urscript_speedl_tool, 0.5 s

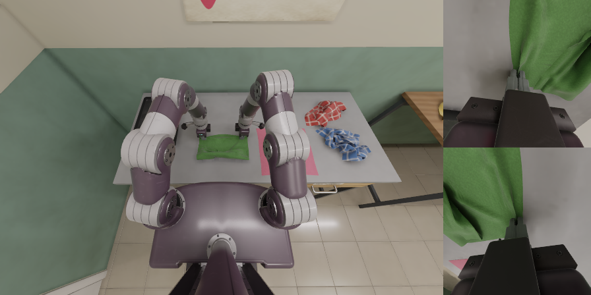R 119 747 468, 0 100 1, 1 -1 100, 4. L -105 747 464, 0 100 1, -1 1 -100, 5. Base. Head 0 62. Camera 1560, 0 88 47, 100 0 0

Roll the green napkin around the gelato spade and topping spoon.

speedl(in_tool([-0.001, -0.005, 0.000, 0.00, 0.00, 0.00]), a=5) # right
rq_move(255) # right
speedl(in_tool([0.000, 0.004, 0.000, 0.00, 0.00, 0.00]), a=5) # left
rq_move(254) # left
set_base([0.000, 0.000, 0.000])
set_head([0.00, 0.00])
